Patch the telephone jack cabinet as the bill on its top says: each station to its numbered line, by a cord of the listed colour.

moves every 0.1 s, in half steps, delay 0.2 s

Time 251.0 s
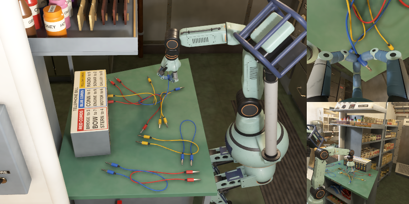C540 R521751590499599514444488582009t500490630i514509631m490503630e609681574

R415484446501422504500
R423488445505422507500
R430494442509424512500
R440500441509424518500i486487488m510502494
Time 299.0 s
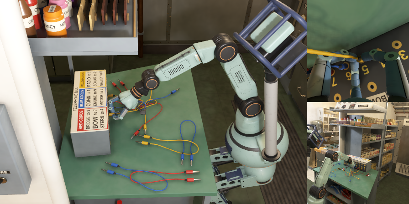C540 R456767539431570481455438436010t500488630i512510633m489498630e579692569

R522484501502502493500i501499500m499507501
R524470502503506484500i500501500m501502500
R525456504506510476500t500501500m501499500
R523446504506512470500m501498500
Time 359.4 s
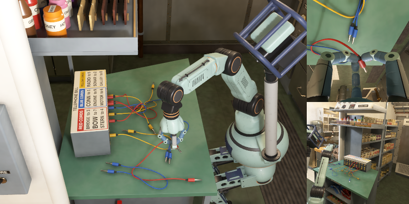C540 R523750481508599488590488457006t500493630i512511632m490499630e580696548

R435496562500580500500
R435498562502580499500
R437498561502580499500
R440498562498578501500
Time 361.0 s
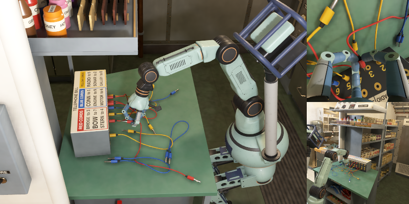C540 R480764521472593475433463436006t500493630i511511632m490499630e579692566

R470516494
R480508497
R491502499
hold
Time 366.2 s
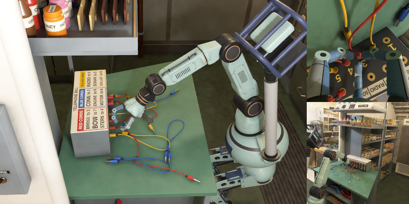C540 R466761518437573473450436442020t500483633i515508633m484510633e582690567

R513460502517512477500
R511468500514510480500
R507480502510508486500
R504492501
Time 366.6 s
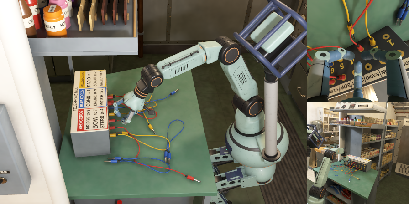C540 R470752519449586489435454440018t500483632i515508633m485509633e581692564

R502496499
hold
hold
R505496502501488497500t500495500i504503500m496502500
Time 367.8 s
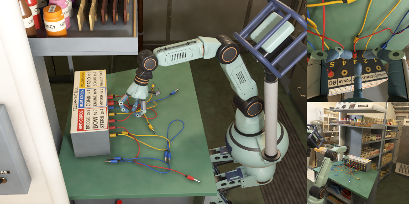C540 R482748523479594473490470405028t500478632i519511633m481511633e578692566

R533508509513420495500
R535508509514420497500
R535512509515420499500
R538522510515422501500
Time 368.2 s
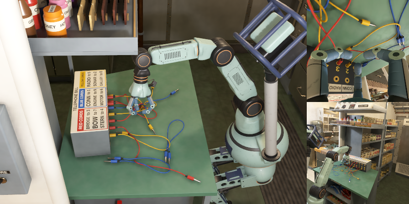C540 R489749525497597474539478411028t500478632i519511633m481511633e575695566

R538528510511430502500
R531524508510448503500
R519518506507466502500
R510510503503484501500
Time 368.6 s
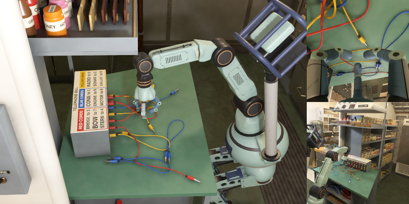C540 R497754527507599485581486443028t500478632i519511633m481511633e575695565

R504504501500496500500
hold
hold
R497510499
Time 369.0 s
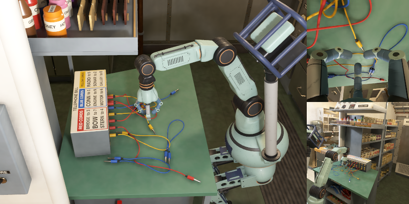C540 R499756528508599488587488452028t500478632i519511633m481511633e577694565

R499524498
R499542498
R501552497
R501556497500502500500
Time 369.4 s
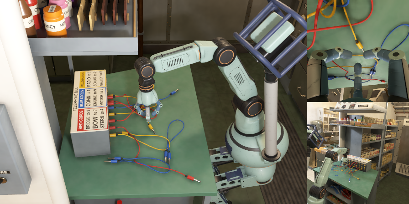C540 R499761527508599488587488452028t500478632i519511633m481511633e576694564

R499554498
R500544500
R500532500
R500520500
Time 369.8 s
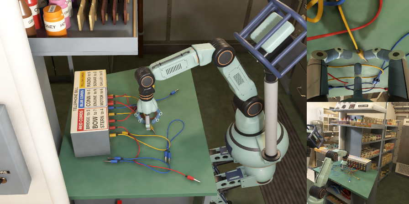C540 R499772527508599488587487452028t500478632i519511633m481511633e575695564

R500510500
R500504500
hold
R500504500500500500500
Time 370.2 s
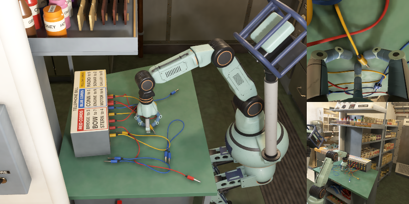C540 R499775527507599488587488451028t500479631i519511633m481511633e574695564

Rt500499502
R502502499t500504502i496497500m505497500
Rt500504501
R502504499t500504501i496498500
Rt500503501i495498500
Rt500503501i500501500m500500499
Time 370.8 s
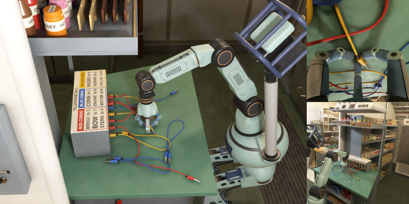C540 R499775527507599488587488451020t500482632i516509633m484509633e575695564

Rt500503500
Rt500503500
Rt500503501
Rt500503501
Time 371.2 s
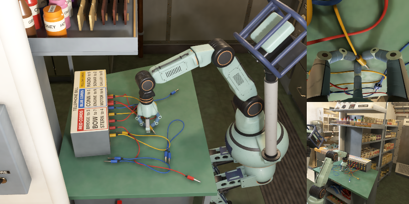C540 R499775527507599488587488451017t500486632i516509633m484509633e575695564

Rt500500499i497498498m503499499
Rt500504496i490493493m510495494
Rt500508493i484490488m515492489
Rt500510493i483490487m515492488
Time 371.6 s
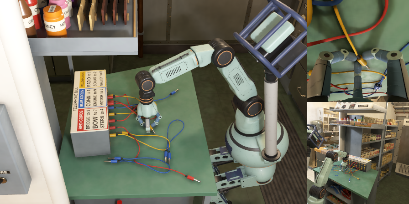C540 R499776527507599488587488451015t500489631i516509632m485508632e575695564

Rt500510494m514494490
Ri483490488m512497492
Ri483489488m511497493
Rt500505498i487491492m508499497
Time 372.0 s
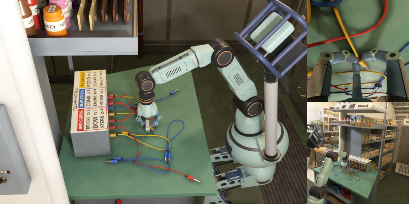C540 R499776527507599488587488451007t500492628i514510631m491501627e575695564

Ri488491492
hold
Rt500506497i487490491
hold
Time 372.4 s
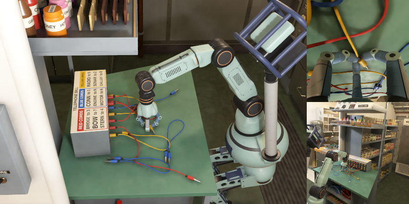C540 R499776527507599488587488451007t500492630i514510632m491501629e575695564

hold
R498488501500502500500
R496474499500508500500
R490462497500524500500
R485458495497542499500
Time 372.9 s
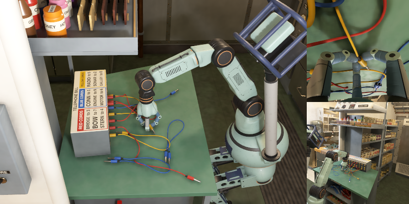C540 R499774527507599488586488450007t500492630i514510633m491501629e575695564

R480462492496560499500
R474468492496572499500
R474472492496578499500t500508496i485489489m510498494
R474474492496580501500t500509494i483488487m512497492
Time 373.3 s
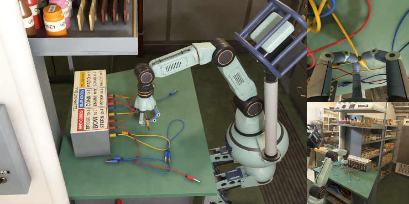C540 R495765526502599484562486423007t500492630i514510633m491502629e575694564

R476472492496578501500t500510493i481487485m514496491
R476472492496578501500
R476472492497578503500
R475472490497580503500
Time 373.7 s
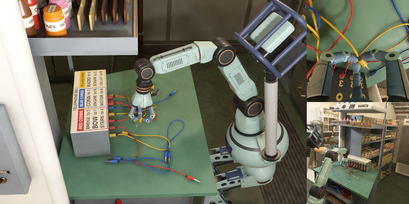C540 R489759524492598483509483402006t500493630i513510633m491501629e576694564

R476474492497578503500
R475474490497578503500
R473478489499568504500
R469486490499554504500
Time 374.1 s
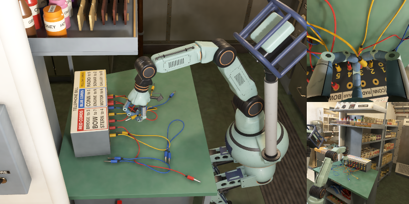C540 R483753522481598489452481414006t500493630i513510633m491501629e576694563

R463496492499536503500
R462504495500518500500
R469506496500506500500
R480504497
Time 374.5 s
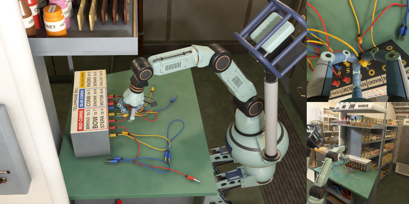C540 R476751520476597496426479436006t500493630i513510633m491501629e571698559

R491502499
hold
hold
hold
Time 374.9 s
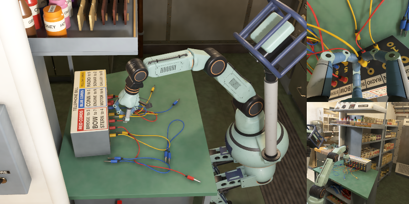C540 R472752519476597496425479437006t500493630i513510633m491501629e566702557

R491502499
R483502500
R480502499
R485500499
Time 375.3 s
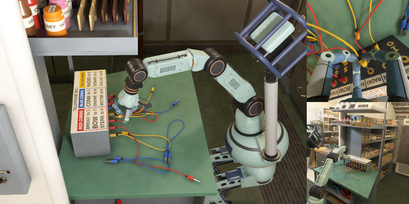C540 R471752519476597496425479437006t500493630i513510633m491501629e566703556

R487498498
R487498498
hold
R497500499t500509494i483488486m512497492
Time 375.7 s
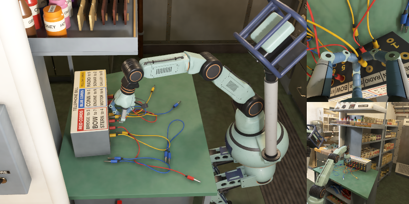C540 R468752519476597496425479437006t500493630i513510633m491501629e562707555

Rt500510493i481487484m513496490
Rt500509494i483488487m512497492
Rt500506496i486490490m509499495
hold
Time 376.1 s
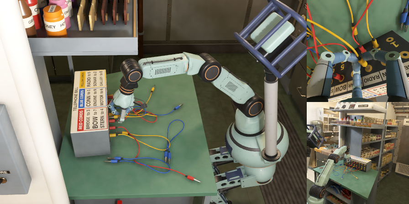C540 R467752519476597496425479437006t500493630i513510633m491501629e561708554

hold
R497498499501500502500t500507496i485489489
R497498499499500504500
R497498499498500511500
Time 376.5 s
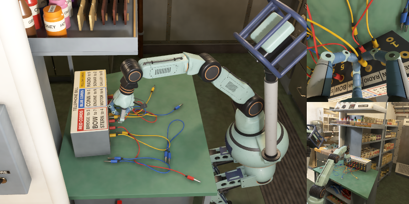C540 R467752519476597496425479437006t500493630i514510633m491501629e561708554

R497498499498500518500
R496498499497500527500t500508495i484489488m510498493
R491500499494500532500t500509494i483488486m512497492
R491498499495500534500t500510493i481487484m513496490
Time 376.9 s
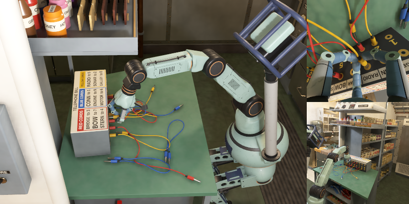C540 R466751518466594495428471438006t500493631i514510634m491501630e565704556

R489498500495500534500i480487484m514496490
R489500498495500534500t500510493
R489500498496500529500
R492498496496500518500
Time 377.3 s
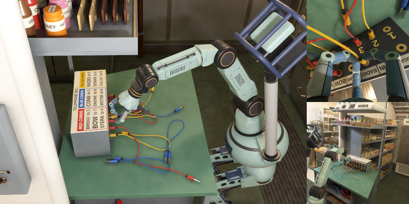C540 R463751518444582491437451439005t500493630i514509634m491500629e576695561

R493498498
hold
hold
hold
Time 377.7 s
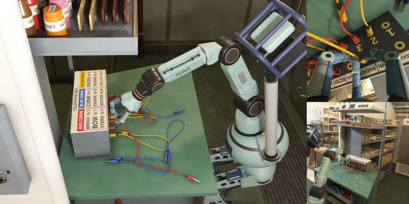C540 R462751518435576490443443440005t500493630i514509634m491500629e580692563

R485498499501500502500
R476500498499500504500
R473500497499500504500
R475498496499500504500
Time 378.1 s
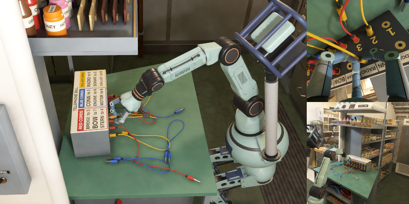C540 R462751518435575490444443440006t500493630i514508634m491500629e580692563

R482498498
hold
hold
R496498499t500507496i486492490m509498494
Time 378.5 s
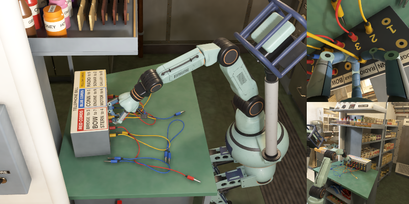C540 R459751518433573489445441440006t500492629i514508633m492499629e579693562

R503498501t500502499i496498498m502500499
R503500501t500498500i501500500m499501500
R504500501t500496500i503501500m497502500
R509500501t500496500
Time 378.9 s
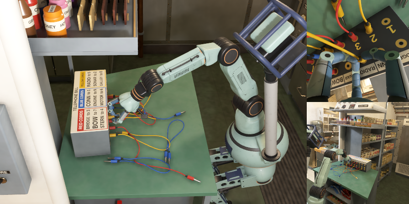C540 R460751518433573489446441440008t500491630i515509635m490500630e580692563

R516498503i502501499
R518494504499500498500i500500499m498502500
R520488503501502496500t500498501i498499499m498504502
R520470503502502487500t500497502m498505502
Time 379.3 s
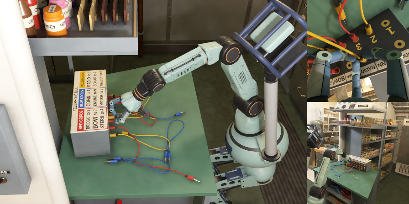C540 R462751518433573489445441440014t500487630i517510634m488501629e581691564

R522452503503502480500t500497502m498505502
R522444503504502475500
R520444501503502473500
R513456500503500478500t500499501m499501501
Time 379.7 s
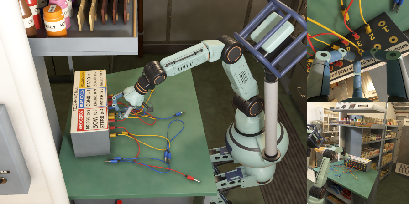C540 R467743519441580492439448440016t500484632i515509633m486506631e583690564

R508470499503500484500m500501501
R504486501
hold
hold
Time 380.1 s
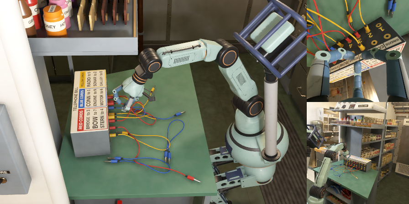C540 R471735519453588493432459440018t500483633i515509633m485508632e578694561

R500500500
R502500499499498498500t500495500i504503500m495503500
R512506491501488496500
R523514481501476496500
R545526465501456491500
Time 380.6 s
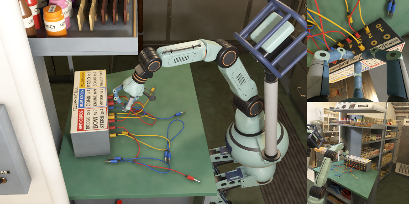C540 R471735519454589493432460438023t500481633i517510633m483509633e577694561

R563536452503436486500
R571540443508426487500
R574544439510424486500
R579546435510420486500
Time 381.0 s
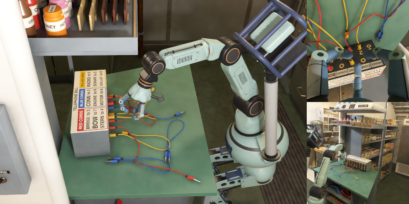C540 R482741510466592480457466416028t500478633i519511633m481511633e581692562

R579546435512420487500
R579546437514420491500
R578546438514420493500
R576544439515422495500
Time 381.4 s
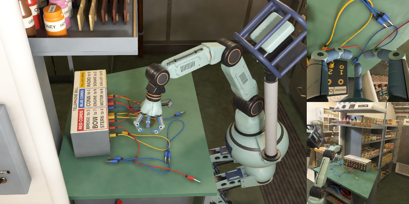C540 R500751496488596475510476403028t500478633i519511633m481511633e581692560

R569540443514430497500
R553530458511448500500
R535518473506466500500
R517508488502484499500
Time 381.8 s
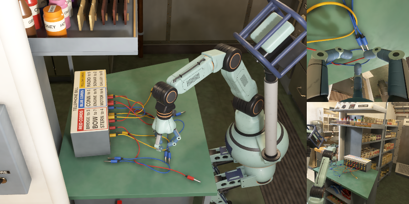C540 R517760484502599484560486421028t500478633i519511633m481511633e580694554

R503502497500496500500
hold
hold
R500500500i492495502
hold
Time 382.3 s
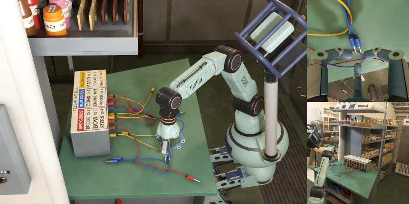C540 R520762482503599486568487428028t500478633i519511633m481511633e580694551

Ri492495502
Ri498499504
Ri501500505
Ri503502505
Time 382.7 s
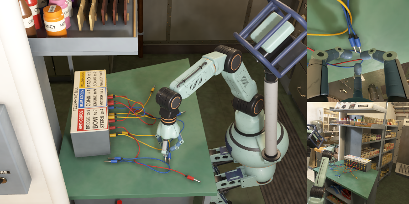C540 R520762482503599486568487428022t500478633i512507636m481511633e580694551

Ri504502505
Ri505503505
Ri505503505
hold
hold
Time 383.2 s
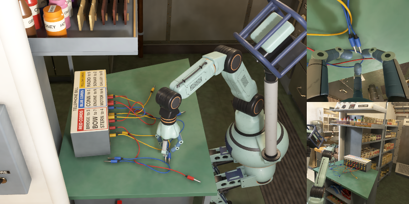C540 R520762482503599486568487428026t500478633i516509643m481511633e580694551

R495504493504500501500
R491510486510500503500
R483518476517500505500
R480522469521500505500
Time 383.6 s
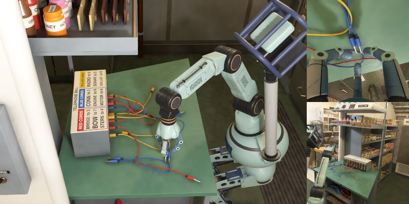C540 R520762481503599487568488428029t500478633i520511647m481511633e580695550

R482528473520500503500
R486528479518500504500
R492526490512500504500
R499522496505500502500
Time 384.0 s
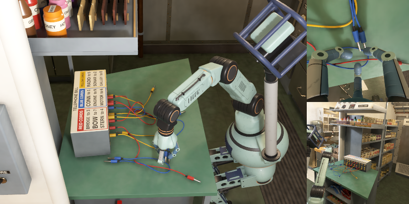C540 R516767476500600501568501427029t500478633i520511647m481511633e575702540

R500514500
R500508500
hold
Ri501501501
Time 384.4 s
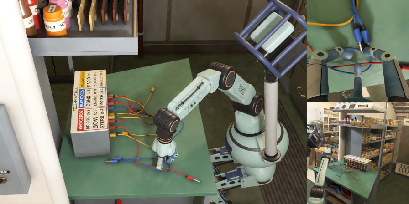C540 R515772475498600507568506427028t500478633i519511646m481511633e573705536

Ri502501501
R500502500i503502502
R502502499500498500500
R508502499502492499500i504502502
R517504500500486500500i505503502
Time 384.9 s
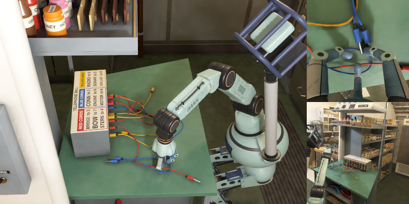C540 R515772475498600507568506427028t500478633i519511646m481511633e573705536

R528504501500476500500i506504503
R537504502500466500500i508505503
R541504507500454500500i509506503
R541504513500444500500i510507503
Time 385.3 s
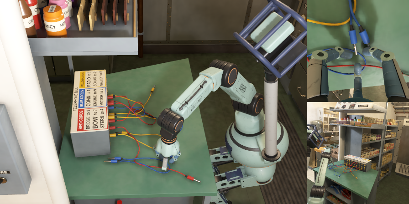C540 R519772475498600507578506438028t500478633i519510646m481511633e575703537

R538504518500440500500i510508503
R535504519500440500500i510507503
R532504525499442498500i509505503
R527500528499448498500i508503503
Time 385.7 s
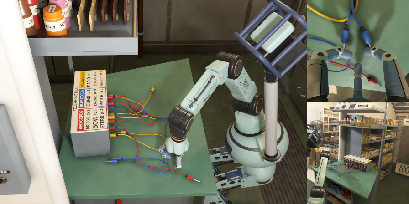C540 R527772478495600505596506474030t500478633i521513647m481511633e581697543

R517488524499464496500i506501503
R509474514497480492500i502498501
R502470506495492491500i495496499
R496474501495500493500i494497498
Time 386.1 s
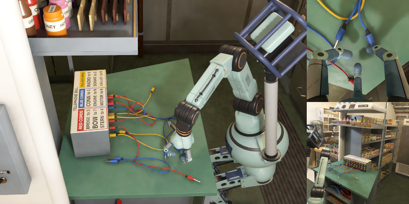C540 R532770482496600503600504506034t500478633i527515649m481511633e585692550

R498484501i495498498
hold
hold
hold
